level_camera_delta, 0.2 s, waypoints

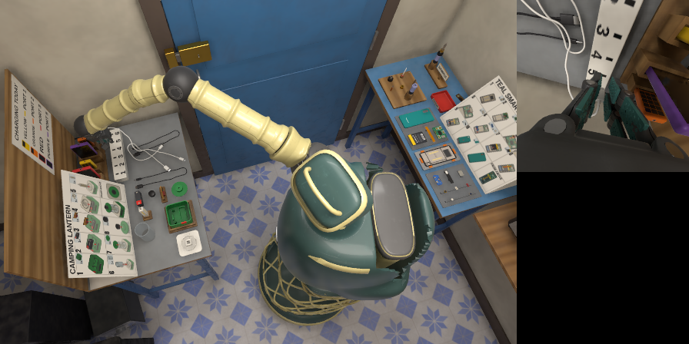R -699 1389 798, -9 94 32, -96 0 -28, 15. Base. Camera 2322, -1 91 41, 100 1 0

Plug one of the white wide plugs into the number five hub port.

R500519500500500500485 B500500500
